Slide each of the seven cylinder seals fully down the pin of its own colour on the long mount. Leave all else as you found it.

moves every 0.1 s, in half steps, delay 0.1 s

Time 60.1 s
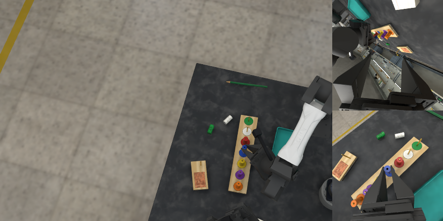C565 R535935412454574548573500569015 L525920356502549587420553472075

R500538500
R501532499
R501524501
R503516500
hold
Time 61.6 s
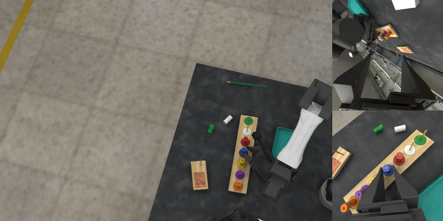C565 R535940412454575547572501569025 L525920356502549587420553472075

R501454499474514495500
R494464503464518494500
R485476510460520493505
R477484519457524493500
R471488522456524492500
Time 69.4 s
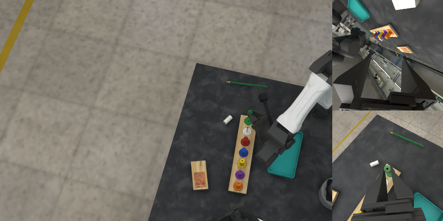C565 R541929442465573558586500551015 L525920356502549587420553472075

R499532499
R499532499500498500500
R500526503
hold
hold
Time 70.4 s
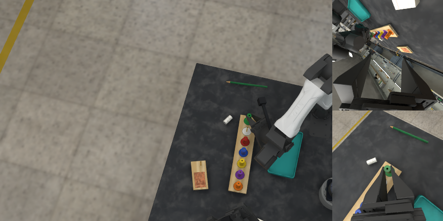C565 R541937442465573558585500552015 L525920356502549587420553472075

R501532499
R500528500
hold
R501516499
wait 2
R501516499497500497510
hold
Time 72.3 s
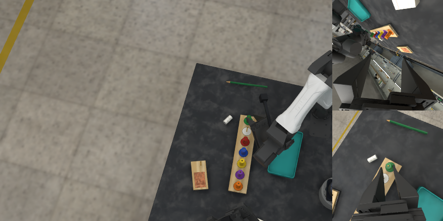C565 R541934440468581549590508544025 L525920356502549587420553472075

R483486506459526506500
R483490506459526506500
R483492506458526504500
R482494505456526506500
R480496504458526507500
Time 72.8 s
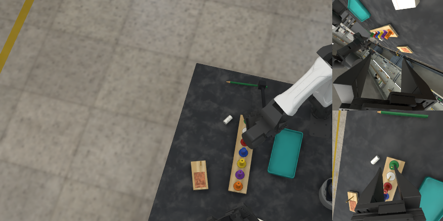C565 R538932442473592529595521521030 L525920356502549587420553472075

R477496504458526507500
R477496504458528507500
R477494504458528507500
R477494504458526507500
R477496504458526507500
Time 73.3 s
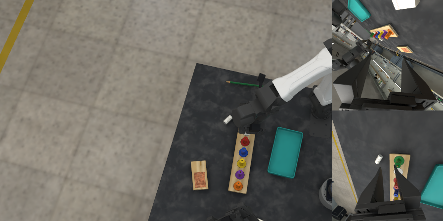C565 R534932443473596506596527495030 L525920356502549587420553472075

R479498505458526507500
R477502504458528507500
R477504504458526507500
R480508506458526507500
R482510508458526507500
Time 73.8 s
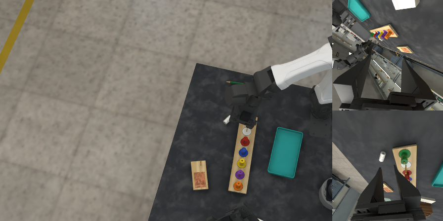C565 R530932444468593482591526469030 L525920356502549587420553472075

R483512509458528507500
R482512508459528506500
R480510506459526506500
R480510504459526506500
R483514503458526504500
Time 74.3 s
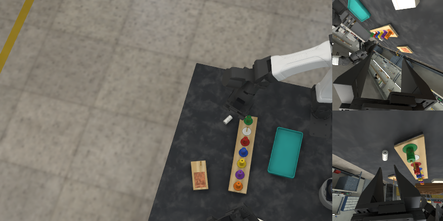C565 R526934445458583463582517445030 L525920356502549587420553472075

R489518503458526504500
R492524503463522504500
R493526502472518504500
R494520500
hold
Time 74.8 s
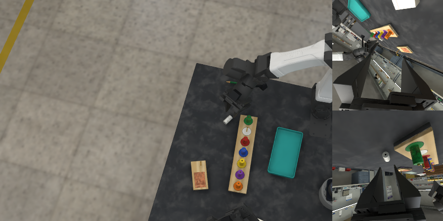C565 R523939446448569450571503430030 L525920356502549587420553472075

hold
R501504501
R501506501
R503518500
R501530499
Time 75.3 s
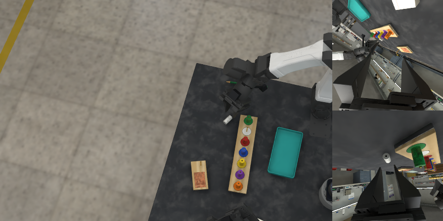C565 R523939446448569450571503429030 L525920356502549587420553472075

R504538498
R503538500497500500500
R501532499
R501524499
hold
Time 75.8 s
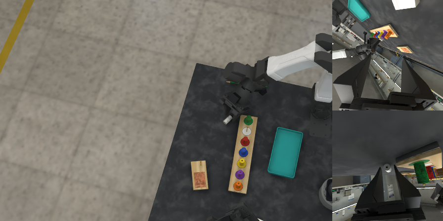C565 R523946446448569450571502429030 L525920356502549587420553472075

hold
R503508500499500499470
hold
hold
hold
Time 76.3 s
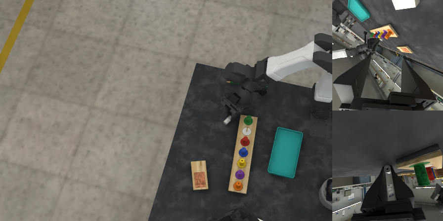C565 R523947446448568449571502430015 L525920356502549587420553472075

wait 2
R501492501507496498500
R504476501515490498500
R504464501525484499500
R501458499534476502500
R500462497538472503500
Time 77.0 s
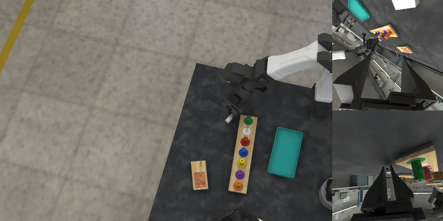C565 R524943446452574453575507434015 L525920356502549587420553472075

R504468496541472503500
R508474491541472500500
R512474487541472500500
R512476487541470500500
R514476488543470501500
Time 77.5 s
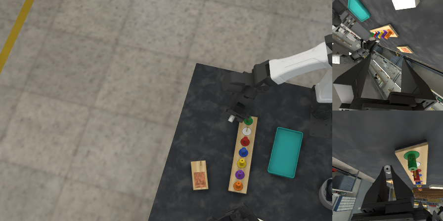C565 R526938444461586467587523456015 L525920356502549587420553472075

R515476487541470503500
R514474485541472503500
R514474485540472501500
R511476485541472500500
R511476485541470500500
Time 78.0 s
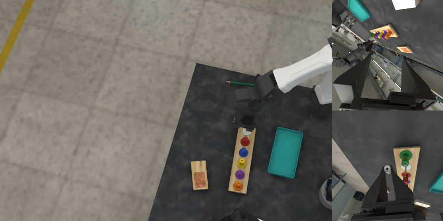C565 R530934441466593487593532484015 L525920356502549587420553472075

R512478484541470500500
R514478485541472500500
R514478485541472500500
R512478487541472500500
R512480487541470500500
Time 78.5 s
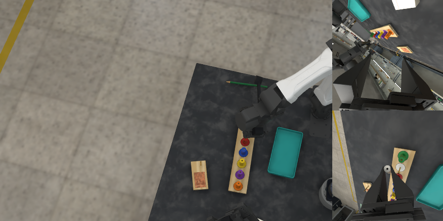C565 R533930438467594508594532513015 L525920356502549587420553472075

R512484487541470500500
R514488485541470500500
R512492484543472501500
R514494485543472501500
R515496487541472500500
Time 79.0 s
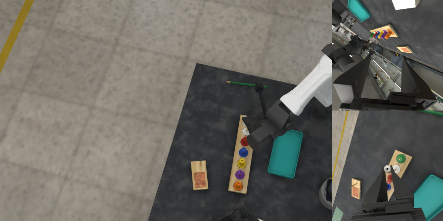C565 R536927435463589528588524541015 L525920356502549587420553472075

R515496490542472498500
R511498491542470498500
R508500494542472498500
R506508497535476500500
R501516499528480499500
